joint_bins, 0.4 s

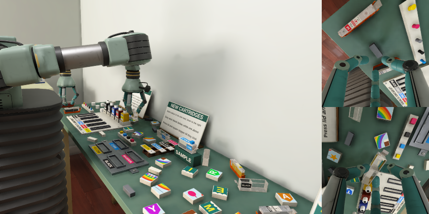R joints 101 14 -102 86 -110 97 56, 527 -31 98, 1 -1 -100, -96 27 -2, 25, tips 0 -22 146, 17 11 145, -16 11 145. L joints 79 84 -83 121 -120 101 5, 348 414 49, 0 -9 -100, 100 0 0, 32, tips 0 24 146, 21 -12 146, -21 -12 146. Torso joints 267. Base. Camera 64 -918 390, 55 79 -26, 83 -56 5

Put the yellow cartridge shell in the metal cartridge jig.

128 166 131 207 113 126 150 18 128 128 128 128 128 128 128 128 128 128 128 128 128 128 128 128 59 128 128 128 128 128 128 128 128 128 128 128 128 128
